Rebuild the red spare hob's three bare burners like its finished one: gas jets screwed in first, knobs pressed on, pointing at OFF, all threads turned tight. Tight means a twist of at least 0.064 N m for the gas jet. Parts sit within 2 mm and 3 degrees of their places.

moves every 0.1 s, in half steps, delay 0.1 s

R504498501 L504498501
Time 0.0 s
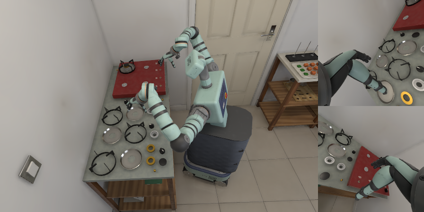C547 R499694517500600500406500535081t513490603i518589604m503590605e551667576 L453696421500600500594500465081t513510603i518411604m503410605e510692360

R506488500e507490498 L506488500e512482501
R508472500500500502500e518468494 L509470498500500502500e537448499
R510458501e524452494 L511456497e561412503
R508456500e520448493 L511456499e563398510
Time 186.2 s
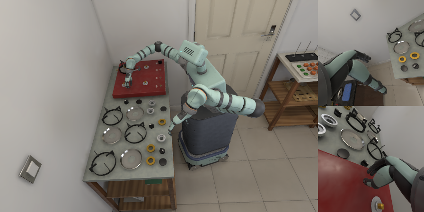C547 R416757541500600500455500411019t513524604i518555605m503557605e483708609 L509685376500600500587500550081t513510603i518411604m503410605e598671388

R464512408m500501500
R467518419500496502500
R478530443
R488538466500498502500
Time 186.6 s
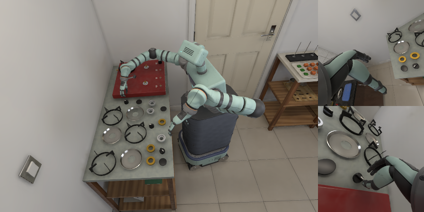C547 R408761521501600501458501409026t513520604i518559605m503559605e471713593 L509686376500600500587500550081t513510603i518411604m503410605e598671388

R495534488
R500524500
R503512503
hold
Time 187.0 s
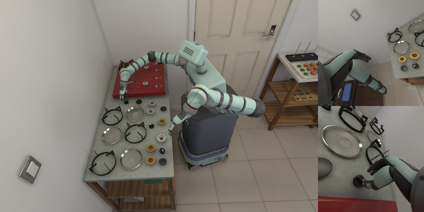C547 R407768518500600501458501409026t513520604i518559605m503559605e468717588 L509685376500600500587500550081t513510603i518411604m503410605e598671388

R502498500
hold
hold
hold
R501496502
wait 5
R501496502
hold
hold
hold
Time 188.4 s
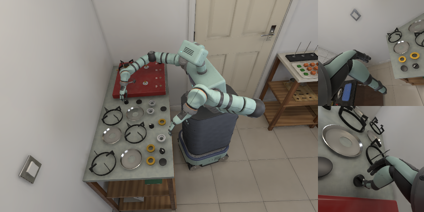C547 R406768518500600500458501409026t513520604i518559605m503559605e468718588 L509685376500600500587500550081t513510603i518411604m503410605e598671388

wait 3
R501508502498502500500
R501518502498506500500
R501524502500508502500
R503526503t500502500i500497500m500497500
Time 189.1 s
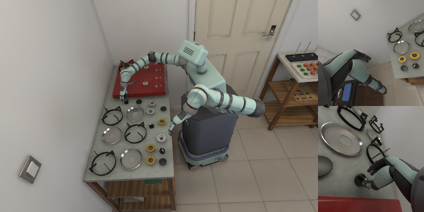C547 R406771518500600500456500410026t513520604i518559605m503559605e469719589 L509685376500600500587500550081t513510603i518411604m503410605e598671388

R503522503500502500500t500504500i500495500m500495500
R502514500t500504500i500495500m500495500
R502506500t500504500i500494500m500495500
Rt500503500i500494500m500495500
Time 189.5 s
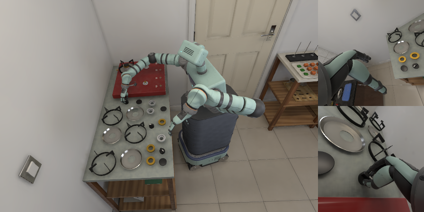C547 R406776518500600500454500411018t513524604i518554605m503554605e469721589 L509685376500600500587500550081t513510603i518411604m503410605e598671388

Rt500503500i500494500m500495500
Rt500503501i500494500m500495500
Rt500504501i500494500m500494500
Rt500501500m500499500
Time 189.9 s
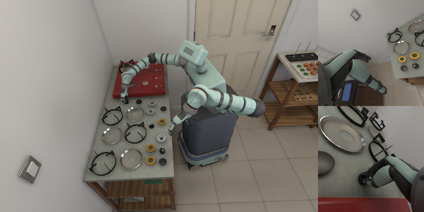C547 R406776518500600500454500411010t513526605i518548606m503548606e469721589 L509685376500600500587500550081t513510603i518411604m503410605e598671388

Rt501507497i499495497m500498498
Rt501514495i499492496m500496497
Rt502518493i499490495m500495497
hold
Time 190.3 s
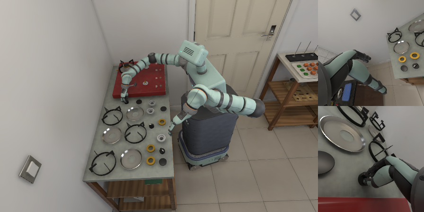C547 R406776518500600500454500411008t513527604i517546605m503547605e469722589 L509686376500600500587500550081t513510603i518411604m503410605e598671388

Ri499489495m501495498
R502484500t501516495
R502468500500498500500
R503452503500494500500
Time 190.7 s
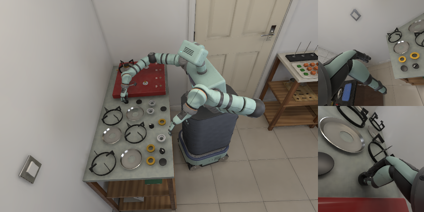C547 R406774518500600500454500411007t513527604i517546605m504547605e469721589 L509685376500600500587500550081t513510603i518411604m503410605e598671388

R505436505500492500500
R513420514500490500500
R523412524500488500500
R540424543500486500500
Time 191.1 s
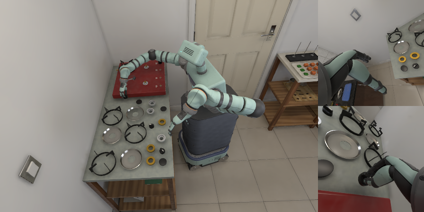C547 R408759520500600500461500408007t513527604i517546605m504547605e470715591 L509686376500600500587500550081t513510603i518411604m503410605e598671388

R556442562500484500500
R567464575500484500500
R572484581499484498500
R574492583499482498500
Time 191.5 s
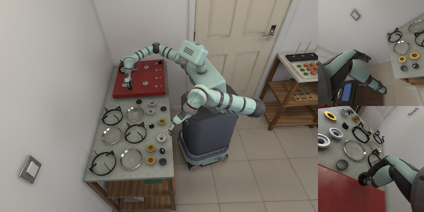C547 R420749534499600500471499404007t513527604i517546605m504547605e478707603 L509685376500600500587500550081t513510603i518411604m503410605e598671388

R573494585500482498500
R573492585500482498500
R572492583500482498500
R569492586500484498500
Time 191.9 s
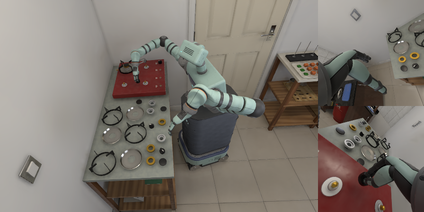C547 R436747553499600499484499401007t513527604i517546605m504547605e495701617 L509685376500600500587500550081t513510603i518411604m503410605e598671388

R566492589500484498500
R563492591500486498500
R561494592500490498500
R561494592500492498500
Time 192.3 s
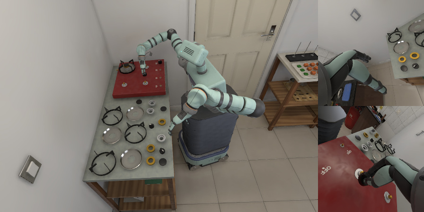C547 R450746572499600499495499400007t513527604i517546605m504547605e512690623 L509685376500600500587500550081t513510603i518411604m503410605e598671388

R566492589502492499500e564462500
R574492583502494499500
R579492576
R580494568
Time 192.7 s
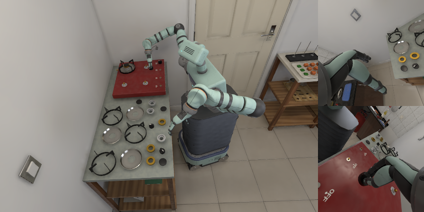C547 R464745591499600499500499400007t513527604i517546605m504547605e528680622 L509685376500600500587500550081t513510603i518411604m503410605e598671388

R575496561
R564502549500498498500
R550508538
R529516522
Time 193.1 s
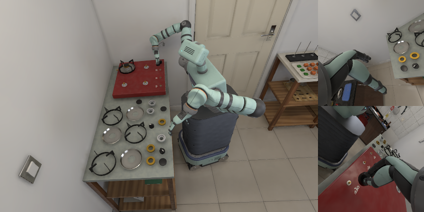C547 R479745603499600499501499400007t513527604i517546605m504547605e541674619 L509685376500600500587500550081t513510603i518411604m503410605e598671388

R510518509e499508504
R503510503
R502502500
hold
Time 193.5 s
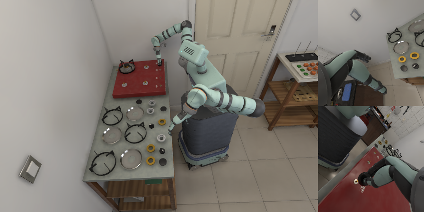C547 R481748605500600499501499400007t513527604i517546605m504547605e543674619 L509686376500600500587500550081t513510603i518411604m503410605e597671388

hold
hold
hold
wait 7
R502512499500502500500
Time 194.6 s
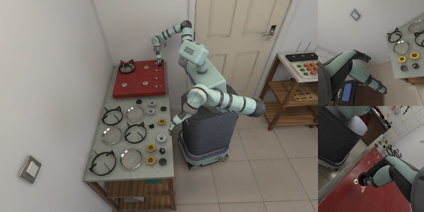C547 R481748605500600500501500400007t513527604i517546605m504547605e543674619 L509685376500600500587500550081t513510603i518411604m503410605e597671388

R502526499501506502500
R502536499501506502500
R503540497501506502500
R502534499
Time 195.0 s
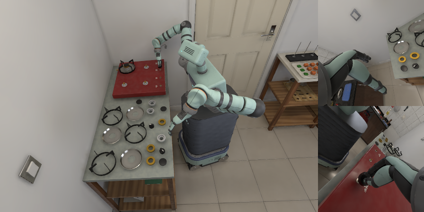C547 R481754605499600500498500400007t513527604i517546605m504547605e542675620 L509685376500600500587500550081t513510603i518411604m503410605e597671388

R502522499
R502510499
Rt501517494i500490496m499495498
hold
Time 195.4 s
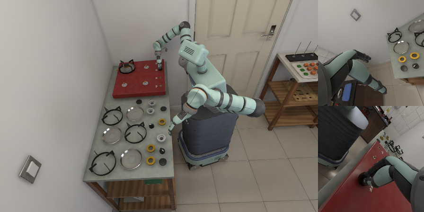C547 R481760605499600500496500400007t513527604i517546605m504547605e540676621 L509685376500600500587500550081t513510603i518411604m503410605e597671388

hold
R502504500
R502510500
R502516500
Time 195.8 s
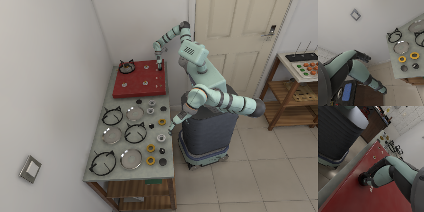C547 R481760605498600501496501400007t512527604i517546605m503547605e540676621 L509685376500600500587500550081t513510603i518411604m503410605e597671388

R502522500
R501526502t502517494i500489496m501495498
R500528502
hold
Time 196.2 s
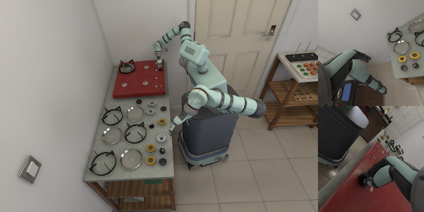C547 R481760605498600501495501400007t512526604i517545605m503546605e539676621 L509686376500600500587500550081t513510603i518411604m503410605e597671388

R501526504
R501518504
R501510504
R501502504
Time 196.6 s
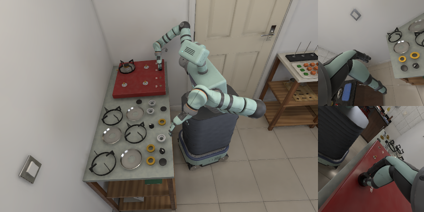C547 R481760604499600501495501400007t513526604i518544605m503546605e539676621 L509686376500600500587500550081t513510603i518411604m503410605e597671388

R503496503
R503494503
R502492500
hold
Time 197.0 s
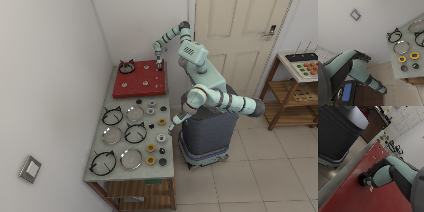C547 R481760605499600501496500400007t513527604i518546606m503547605e540676620 L509685376500600500587500550081t513510603i518411604m503410605e597671388

hold
hold
Rt501516495i499488495m501494497
hold
hold
R502496499
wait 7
Rt501512497i498492497m500496498
R504494501t500503499i499498499m500499499
Rt500499500i500501500m500501500
R504494501t500499500i501501500m500501500
